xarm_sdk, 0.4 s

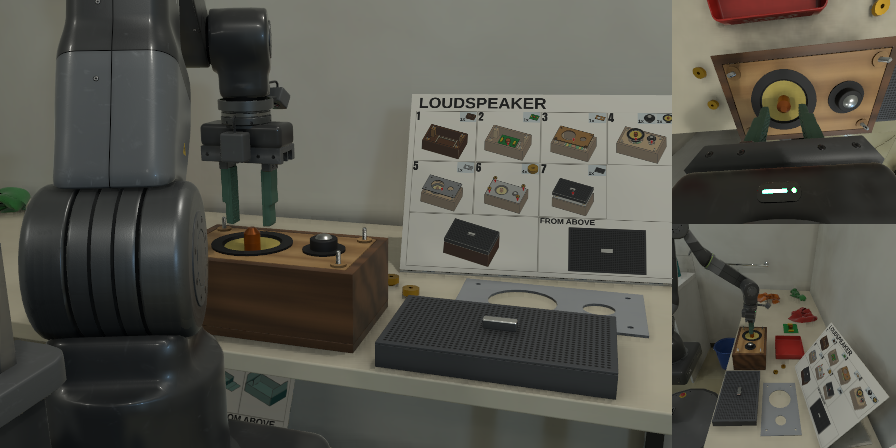R 467 89 140, 0 0 -100, 0 -100 0, 41. Base. Camera -392 -328 381, 91 32 -26, 32 -95 -1
arm.set_servo_cartesian([467.3, 89.1, 140.4, 179.9, -0.1, -0.3])
arm.set_gripper_position(319)
base.move(0.0, 0.0, 0.0)

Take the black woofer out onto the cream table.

arm.set_servo_cartesian([467.8, 89.2, 115.1, 179.9, -0.2, -0.3])
base.move(0.1, 0.1, 0.0)
